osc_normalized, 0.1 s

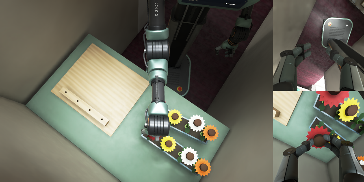R 615 -143 247, 3 4 -100, -21 98 3, 22, tips 0 -19 144, 12 19 146, -12 21 146. L 55 254 12, 0 3 -100, 1 -100 -3, 39, tips 0 29 145, 12 -28 147, -12 -28 147. Base. Camera 677 -224 1168, -25 -3 -97, -13 99 1

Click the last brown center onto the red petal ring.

[0.000, -0.003, -0.016, 0.000, 0.000, 0.000, 0.86, 0.000, -0.071, 0.029, 0.000, 0.062, 0.022, 0.000, 0.060, 0.019, 0.000, 0.000, 0.000, 0.000, 0.000, 0.000, 0.37, 0.000, 0.000, 0.000, 0.000, 0.000, 0.000, 0.000, 0.000, 0.000, 0.000, 0.000, 0.000]
